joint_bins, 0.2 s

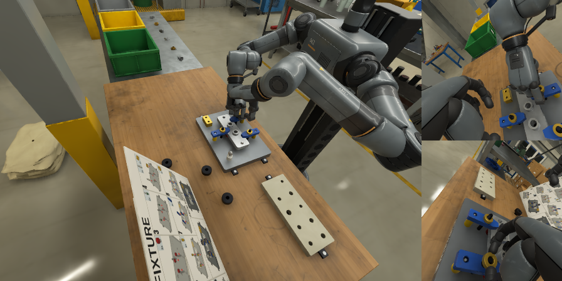R joints 53 26 -50 109 67 -74 -8, 476 116 79, 0 1 -100, 8 100 1, 9, tips 17 28 107, 25 62 109, 6 45 63, -14 43 57. L joints 32 79 -11 121 100 -74 -10, 521 238 204, 1 0 -100, -57 82 -1, 24, tips 17 -18 107, 26 -74 109, 6 -44 75, -13 -40 66. Torso joints 604. Base. Camera 725 693 626, -16 -63 -76, -98 16 7

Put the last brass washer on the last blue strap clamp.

127 128 127 127 127 130 127 0 128 128 128 128 128 128 128 128 128 128 128 128 128 128 128 128 128 128 128 64 128 128 128 128 128 128 128 128 128 128 128 128 128 128 128 128
